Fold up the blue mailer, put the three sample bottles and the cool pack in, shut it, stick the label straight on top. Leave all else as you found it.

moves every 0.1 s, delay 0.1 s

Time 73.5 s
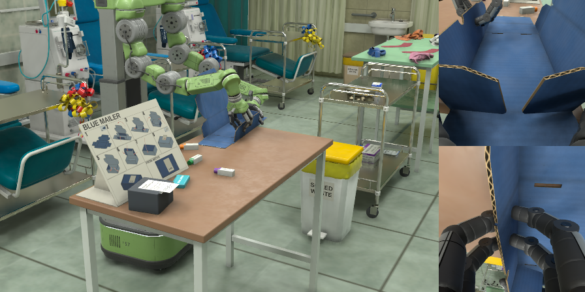C518 R529683868526594522410515542000t519493644i518506644m482503643r482489643e443634887 L530685917459526412409500542126t518601627i518402631m482404634r482597634e488635986

Li500505503m500503501r500498500
Li500499500m500504502
Lm500505503r500497501
Lm500505503r500496502
Lm500504503r500495503
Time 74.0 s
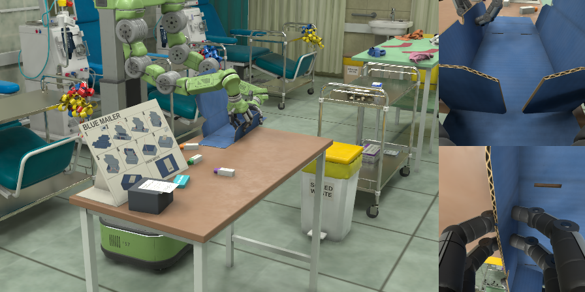C518 R529683868526594522410515542000t519493644i518506644m482503643r482489643e443634887 L530685917459526412409500542126t518601627i518404633m482408635r482594634e488635986

Li500499499m500506504r500495503
Lr500495504
Lm500505503r500501500
Lt500498502i500503502r500496502
Lt500487509i500521512m500523509r500476510
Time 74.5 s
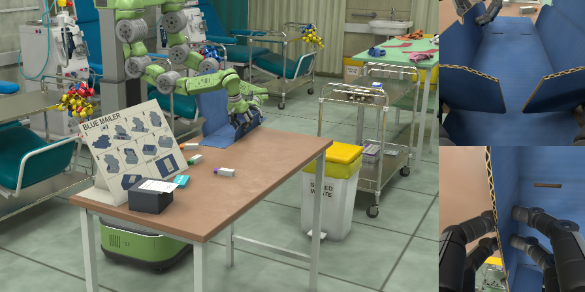C518 R529683868526594522410515542000t519493644i518506644m482503643r482489643e443634887 L530685917459526412409500542126t518601627i518403632m482413639r482591636e488635986

Lt500476513i500540516m500543511r500456513
Lt500471515i500549516m500555510r500446512
Lt500477509i500546511m500552507r500448509
R500512500499501501500r500525486 Lt500484506i500537508m500551506r500449509
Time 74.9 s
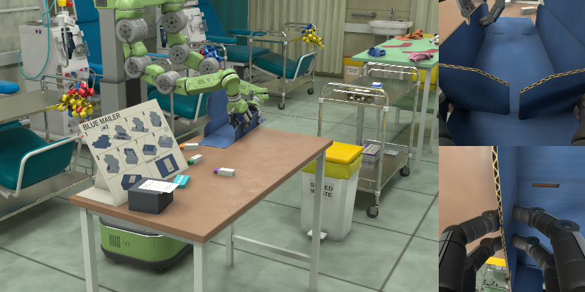C518 R528683869525594522410515542000t519494643i518506644m482505643r482492641e443634887 L531685917460525412409499541126t518582638i518423642m482422643r482583639e488635986

Lr500449509
hold
hold
hold
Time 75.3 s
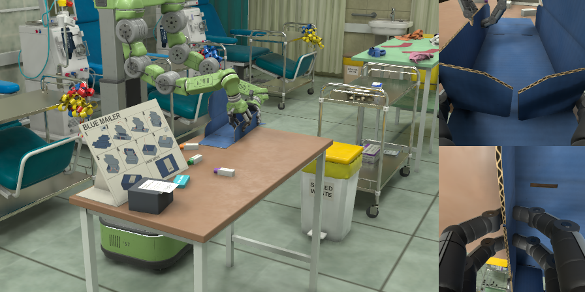C518 R528683869526594521410515541000t519494643i518506644m482505643r482492641e443634887 L531685917460525412409499541126t518580639i518425643m482423643r482583640e488635986

R500505499500501501500t500513494i500482490m500479489r500516493 Lr500448509
R500509499t500502499i500497499m500496499r500503499 Lm500551506
Rt500499500i500501500m500500501r500499500 Li500535507r500449509
R500509500499502502500t500498500i500501500m500501500
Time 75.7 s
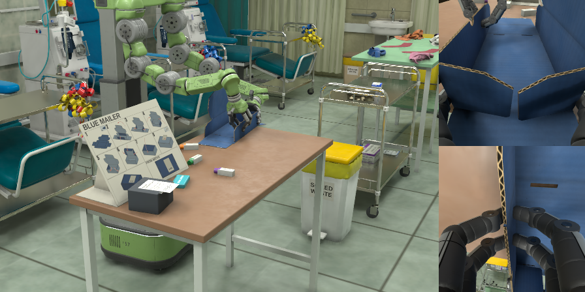C518 R528683869526594522410515541000t519494643i518507644m482506643r482492641e443634887 L531685917460525412409498541126t518580639i518425643m482423643r482583639e488635986

R500508500t500498500r500498500 Lr500448509
R500505500t500497500i500502500m500502500r500498500 Li500534507
R498495498t500491501i500509501m500511502r500491502 Lm500551505r500449509
R496483497t500490502i500513502m500515504r500488504
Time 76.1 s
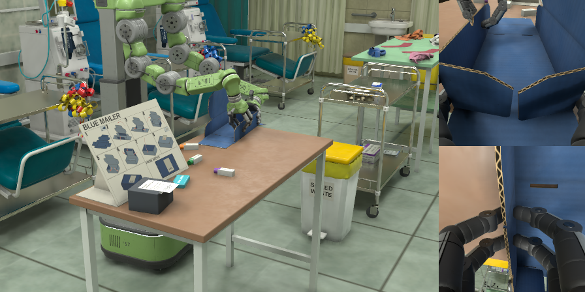C518 R528683869525595521411514542002t519491643i518509644m482507642r482490641e443634887 L531685917460525412409498541126t518581639i518425643m482424643r482583639e488635986

R495474496t500492502m500514503r500489504 Lr500448509
R495474496t500495502i500506501m500507502r500494503 Li500532506
R497483497i500502501m500502501r500499502
hold
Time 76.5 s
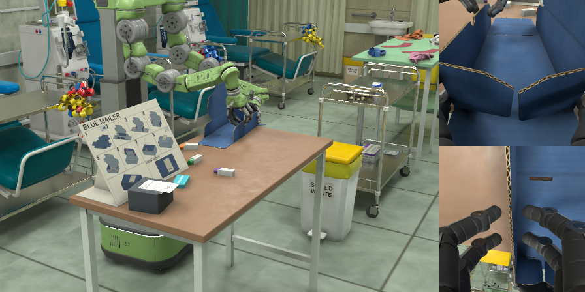C518 R527675867525595520411514543023t519481646i518520646m482521646r482479645e443631887 L531685917460525412409499541126t518581639i518426643m482424643r482583639e488635986

hold
Lr500447509
hold
Lt500486504
R498500499
Li500531506r500446509
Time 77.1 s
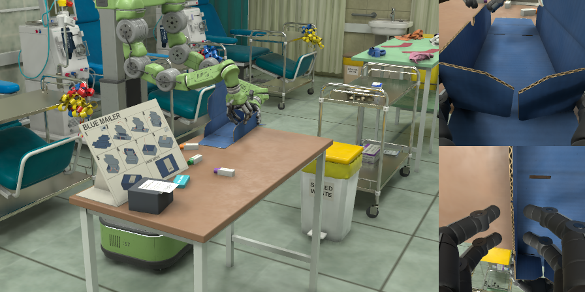C518 R526673867525595520411514543025t519480646i518521646m482521646r482479646e443630886 L531684917460525412409499541126t518581639i518426643m482424643r482583639e488635986

R499500499 Lt500486505
hold
hold
hold
R502496490511514503500t500504500i500495500m500495500r500505500 Li500530506
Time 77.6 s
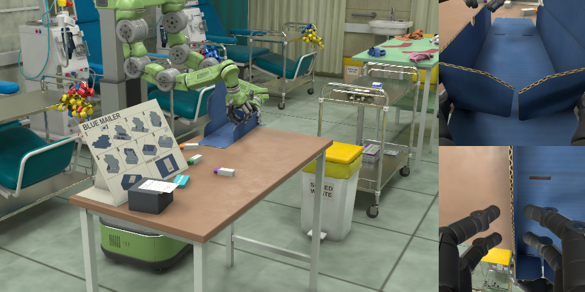C518 R526673867525595520411514543025t519480646i518521646m482521646r482479646e443631886 L531684917460525412409499541126t518581639i518426643m482424643r482583639e488635986

R506491480521528507500 Lr500445509
R507490475526533509500t500504500m500495500
R506493475526534510500t500504500i500495500m500495500r500505500
R504496476526534511500t500504500i500499500m500495500r500505500
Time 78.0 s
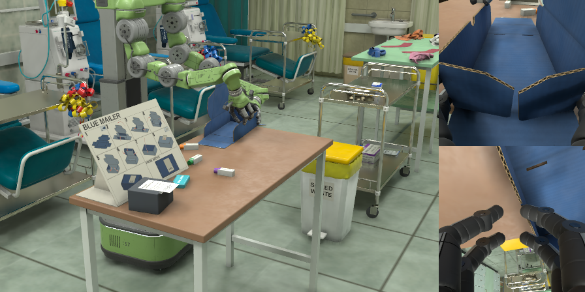C518 R529670860526589538433488574018t519484646i518518647m482517647r482484646e447624878 L531685917460525412409499542126t518581639i518426643m482424643r482583639e488635986

R503498478525533511500t500504500m500495500r500505500
R502502479526533512500t500504500i500502500m500495500r500505500 Lm500551505
R501506480526533512500t500504500m500495500r500505500e500494477 Li500529506r500444509
R498511481526533513500t500504500i500501500m500495500r500505500e498503479 Le499502499
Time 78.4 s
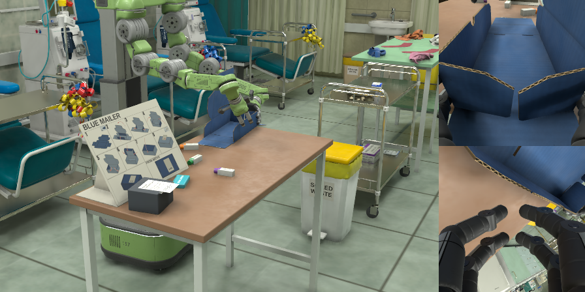C518 R531670851535576555479449583012t519489646i518517647m482511647r482489647e449616867 L531684917460525412409499542126t518581639i518426643m482424643r482583639e488635986

R496516483527532515500t500504500m500495500r500505500
R494521484527530515500t500504500m500495500r500505500
R490525488524525514500t500504500
R479521499515512509500t500505497i500489496m500490495r500510495
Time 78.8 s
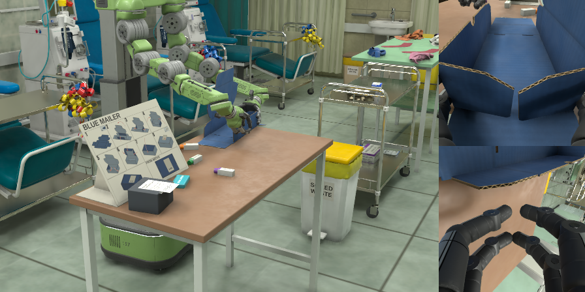C518 R529677844548561564527421555007t519494646i518517647m482507647r482493647e448616858 L531684917460525412409499542126t518581639i518426643m482424643r482583639e488635986

R470513512505498504500t500514492i500475489m500476486r500524486 Lr500443509
R469508524500490501500t500522486i500464480m500464475r500536475 Li500528506
R475505532500488500500t500519488m500466476r500534476
R481503537500491500500m500466477r500534477
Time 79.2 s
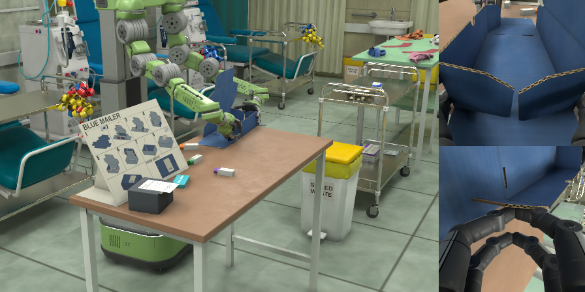C518 R518682849543558569531418549000t519498644i518508643m482505646r482495646e443619859 L530685917459525412409499542126t518581639i518426643m482425643r482583639e488635986

R485504542500494500500t500521486i500470481m500463473r500537473
R491505547t500522486i500471483 Lt500483506i500536506m500547504r500449510
R499506550t500524485i500475485 Lt500483507m500546504
R510508546i500476486 Lr500447512
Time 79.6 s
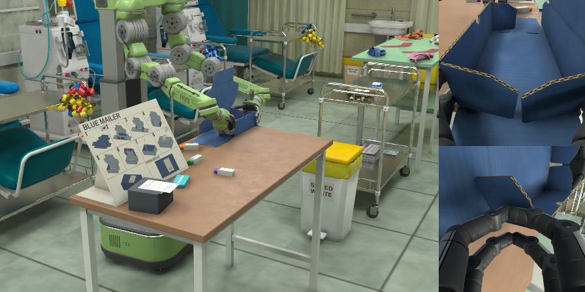C518 R513680862539558572527418551000t519493645i518501640m482505646r482496646e437621868 L530685919456526414411501546126t518585636i518432645m482430645r482588636e490634986

R518510538t500524487i500482490m500467478r500533478 Lr500446513
R500500500500500500500t500523489i500489493m500471482r500529482 L500500500500500500500
R497500500t500521491i500493496m500477487r500526485 L499500500m500543503
R502500504498501500500t500516492i500490494m500478487r500524486 Li500533504
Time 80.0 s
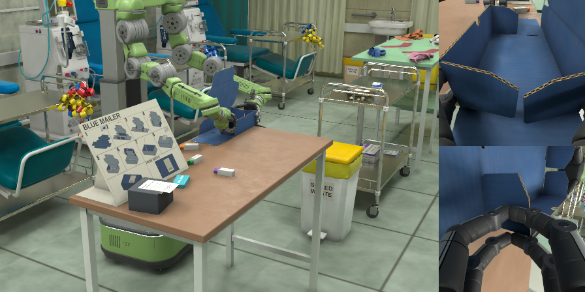C518 R513680865537556574527417549000t519495645i518504643m482504646r482494647e438622871 L532685922454525415412501548126t518585637i518431645m482430645r482589636e492634987

Rt500516491i500487493m500477486r500526485 Lt500482507i500534505m500546503
Rt500517491i500486493m500475486 Lr500447513
R501501504t500518490i500485492m500474484r500528483
R500502499i500484491m500474483r500528482 L498500495501498500500t500488505i500523504m500534504r500457513
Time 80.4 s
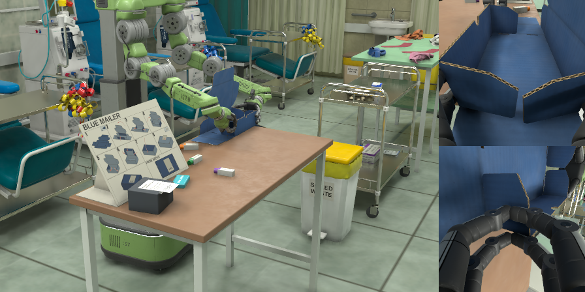C518 R514680866538557573527418550000t519495646i518504642m482504646r482494647e437622871 L532685922455525414412501547126t518585637i518431645m482430646r482589636e492634987

R499502493499499500500t500511494i500494497m500483490r500519489e503505494 L498500490t500492504i500515504m500527505r500463513e496501498
R497503488t500503498i500503502m500493496r500508496 L499500487500497500500t500495502i500510503m500521504r500468512
R496505485499501500500t500500499i500508503m500498498r500504498 L500500487500497500500t500497501i500506502m500518504r500472511
R496506485499503500500r500503498 L500500487500496500500t500498501i500505502m500515504r500474511
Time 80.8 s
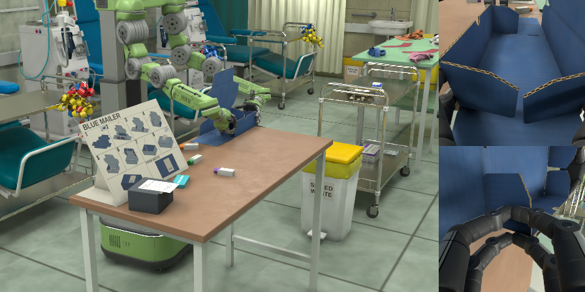C518 R514681862537557573526418551000t519494646i518506643m482506646r482495646e438623869 L531685918456525414411500546126t518587636i518430645m482429646r482590635e491634986

R496507485498505500500 L501500488t500499501i500503501m500513503r500476511
R497504488t500503499i500498499m500492496r500507496 L500501491t500499501i500502501r500477510
R499501494499502499500t500509496i500488495m500485492r500515492 L499501496500498499500t500499501m500513503r500479510
Rt500512494i500484492m500481489r500519489 L499501500500498499500r500481509
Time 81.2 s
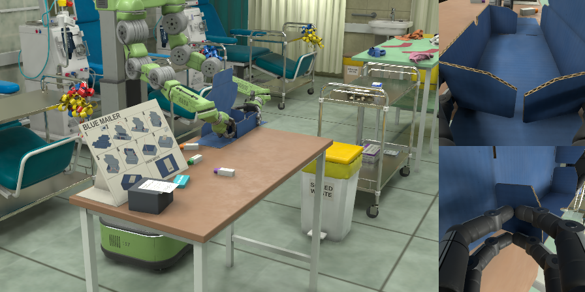C518 R513683856541558571529418550000t519496645i518510644m482506646r482494646e437624867 L532685914458526413410500544126t518588635i518427644m482427645r482589636e491634984

Rt500498502i500502503m500502501r500498501 Lt500500501i500504502m500513504r500482509
Rr500497501
Rm500503501 Lt500499500m500512504r500483509
Ri500498501 Lt500499500i500504502
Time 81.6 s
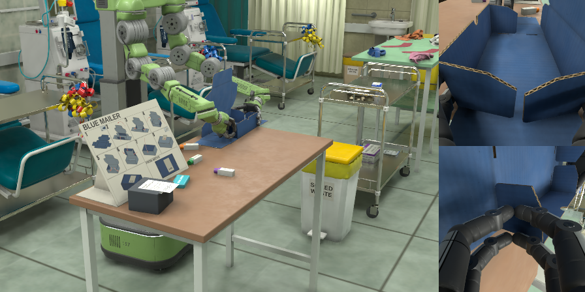C518 R513683856542558570529418550000t519495646i518511646m482508646r482492646e437624867 L532685914459526413410500543126t518589636i518426645m482427645r482590636e490635984

R498499501i500496500m500500501r500501500e502494499 Lt500500499i500502501m500511503r500485508e502494500
R496499504i500495499m500501500r500499500e499497502 Lt500502499i500501500m500509503r500486507
R494499507t500499500i500497499m500502500r500498500e496503506 Li501500500m500507503r500488507
R493500509501500501500t500505498i500492496m500494496r500506497e494508508 Lt499502499i500499500m500506502r500489506
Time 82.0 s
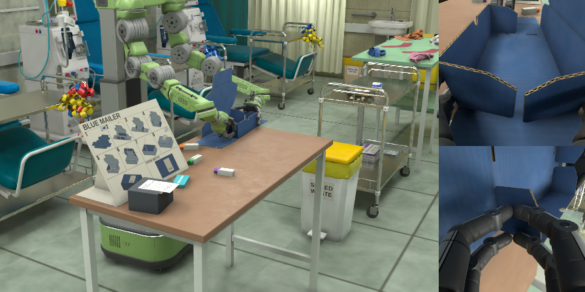C518 R512683857542558570529418550000t519494647i518508647m482508647r482492646e436623867 L532685914459526413410500543126t518590635i518425644m482427645r482590636e491633984

R495498509t500510495i500487493m500487493r500513493e495508507 Lt500501499i500495498m500504501r500485508
R496499510t500509496i500490495m500489495r500511495 Li500495498m500504501
R497499510t500503499i500498499m500498500r500502500 Lt501501499i500495498m500503501
R497500510t500502499m500499500r500501500 Li500497498r500487506
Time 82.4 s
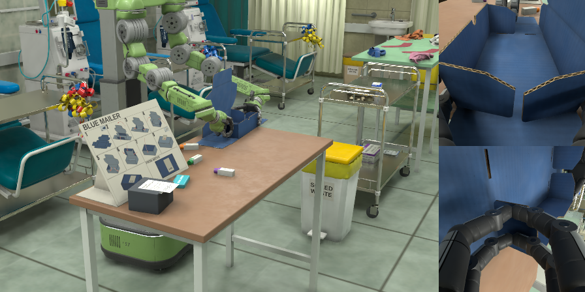C518 R510683861541558570529418550000t519495646i518506645m482506644r482494645e434626871 L532685914459526413410500543126t518591634i518421643m482424644r482589637e490633984

Ri500498499 Li500498499
Lt500501500m500505502
hold
L499499500500500500500
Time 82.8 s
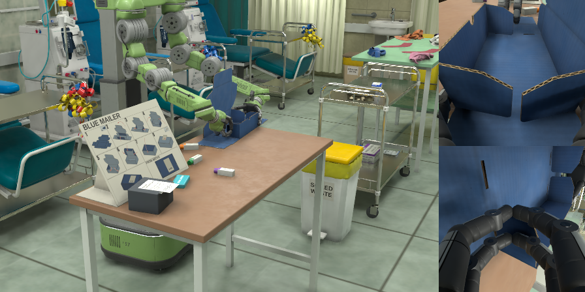C518 R510683863541558571529418550000t519495646i518508646m482506645r482493646e432627873 L532685914459526413409500542126t519592633i518418641m482423643r482587638e490633984

hold
Lm500506502
L499500501
hold
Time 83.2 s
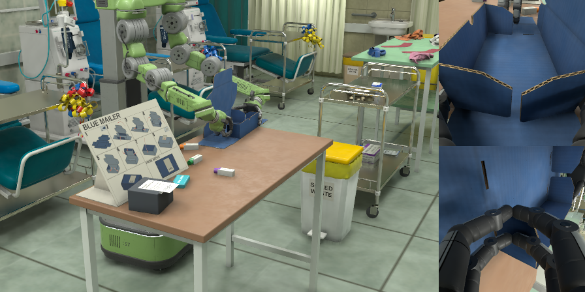C518 R510683863541558571529418550000t519495646i518508646m482506645r482493646e432627873 L531685914459526413410500543126t518593633i518418641m482422643r482586638e490633984

hold
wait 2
R499499503 L500500502499500499500
R498499505 L501499503e502502500
Rm500498500r500503499 L500499502499501499500e502502500
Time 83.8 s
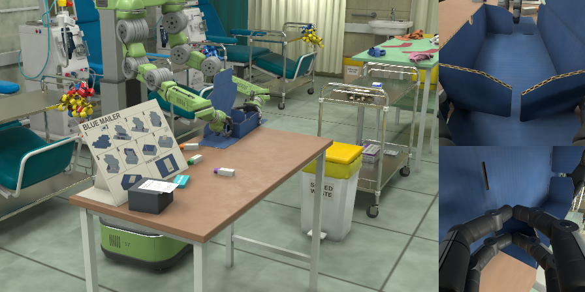C518 R510683863541558571529418550000t519495646i518508646m482506645r482493646e432627873 L532685914459526413410500543126t518593633i518418641m482422643r482586638e490633985

R499499502 Lr500490505e502502500
Lm500506503
Rm500498499
hold
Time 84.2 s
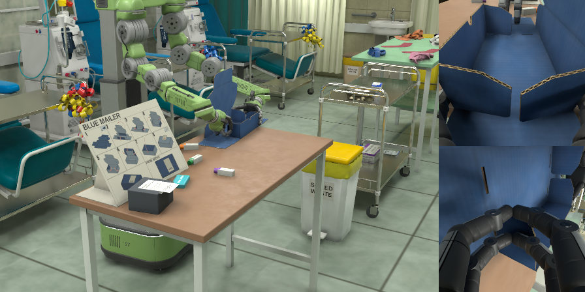C518 R509683864541558571529418550000t519495646i518508646m482506645r482493646e432627874 L532685915458526413410501543126t518593633i518417641m482421642r482585638e490634985

hold
R500499501
hold
hold
R499499501
hold
L499500501
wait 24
R511499513500498500500e509494501 Le505493499
R521498523500497499500e515495503 Le505492499
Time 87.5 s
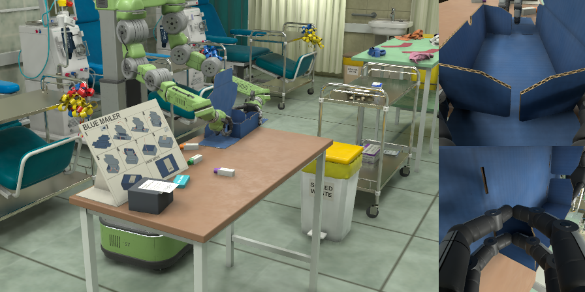C518 R509683864541558571529418550000t519495646i518508646m482506645r482493646e432627874 L532685915458526413410500543126t518593633i518417641m482421642r482585639e491634985

R524498521500497499500
R518499513500499500500
R507498503
R494499495
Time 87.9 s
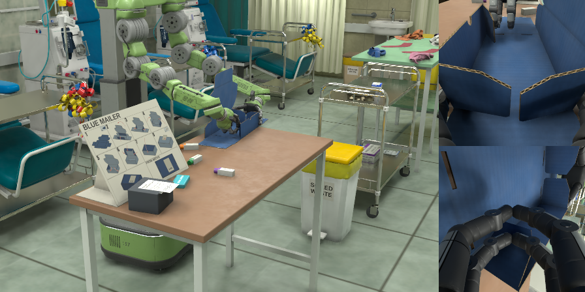C518 R518682871539557572527418550000t519495646i518508646m482506645r482493646e437626875 L532685915459525413410500543126t518593633i518417641m482420642r482585639e492632985

R485501480
R480501466
R473496462497500501500
R466492465495499503500
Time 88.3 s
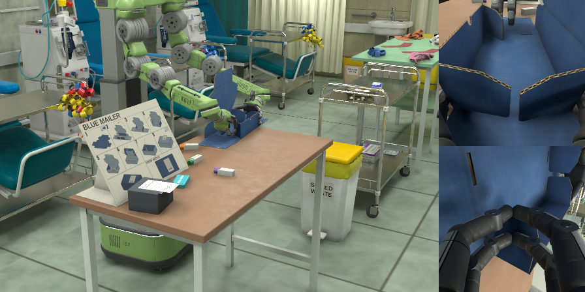C518 R513683863539557572527418550000t519495646i518508646m482506645r482493646e436625870 L532685915459526413410500543126t518593633i518417641m482420642r482585639e492632985

R462490468494499503500
R460490470494499503500
R457492479495499503500m500497499r500504499e481501500 Le501499499
R455494491497499502500
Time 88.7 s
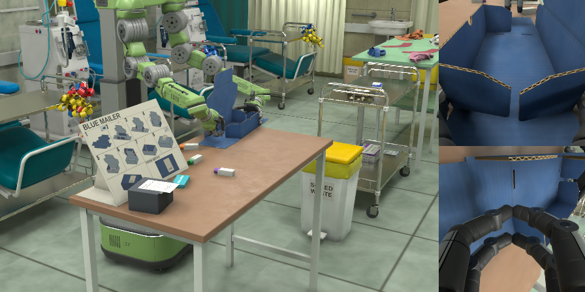C518 R498679849537564568530423557000t519495646i518508646m482506645r482493646e430621867 L532685915458526413410501543126t518593633i518417641m482420642r482585639e492632984

R453498504498499501500
R451500513
R452502521
R457503525e477501528
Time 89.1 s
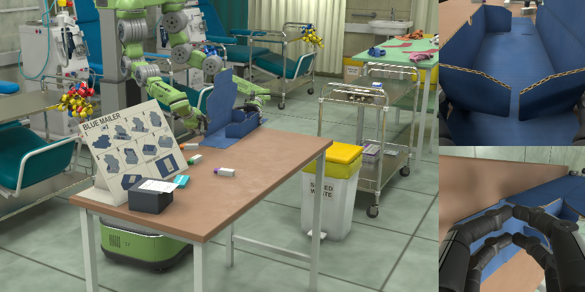C518 R478679848536567565531426560000t519495646i518508646m482507645r482494646e419623874 L532685915458526413410501543126t518593633i518417641m482420642r482585639e492632984

R474502518e487503518 Le499503500
R490500508501499501500e496501505
Re501501499 Le500501500
R500500500
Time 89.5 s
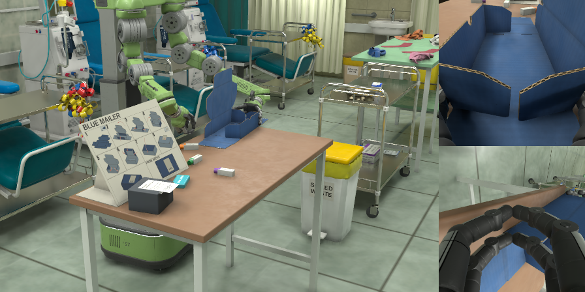C518 R467679855535567565531426560000t519495646i518508646m482507645r482494646e412623882 L532685915458526413410501543126t518593633i518417641m482420642r482584639e492632984

hold
hold
hold
hold
hold
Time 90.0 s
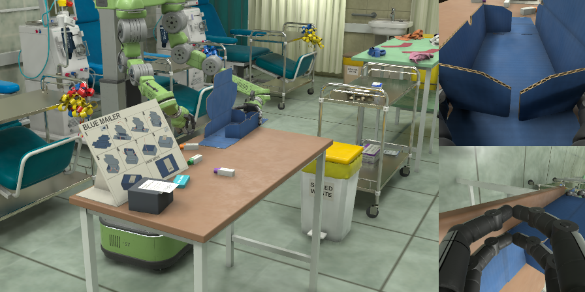C518 R467679855534567566531426559000t519495646i518508646m482507645r482494646e412623882 L532685915458526413410501543126t518593633i518417641m482420642r482585639e492632984

hold
hold
hold
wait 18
R509502514505498498500
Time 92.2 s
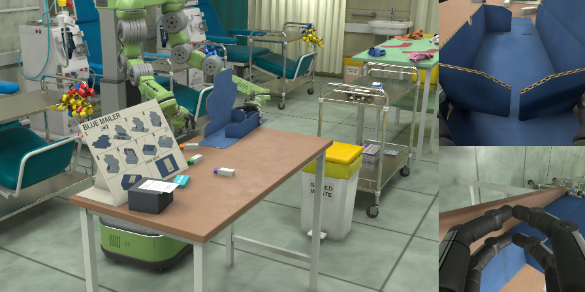C518 R467679855534567566531426559000t519495646i518508646m482507645r482494646e412623882 L532685915458526413410501543126t518593633i518417641m482420642r482585639e492632984

R519505527510496495500
R524506527511494495500
R525505519509493496500
R529504503505492497500
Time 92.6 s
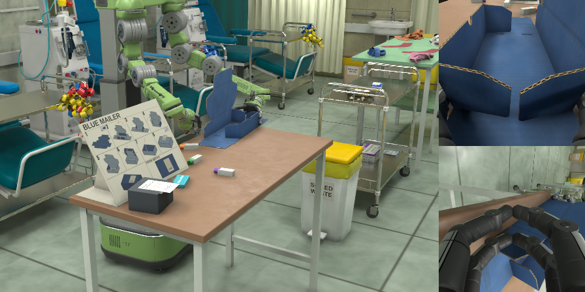C518 R475681864533556576523417551000t519495646i518508646m482507645r482494646e415625881 L532685915458526413410501543126t518593633i518417641m482420642r482585639e492632984

R533504490502491498500
R537502494500492500500
R538501506499494500500
R538500515
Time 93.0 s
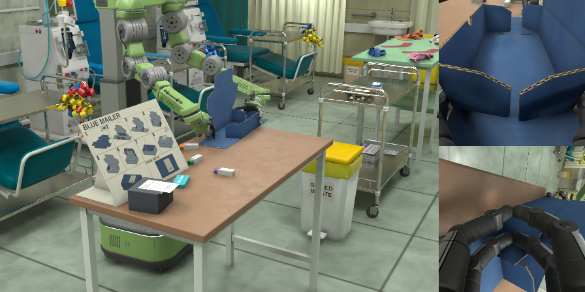C518 R489683863523552582515415550000t519495646i518508646m482507645r482494646e428624870 L532685915459526413410500543126t518593633i518417641m482420642r482585639e492632984

R537500520 Li500501500m500508503
R532499526m500498500
R524498529i500497499
R510498528
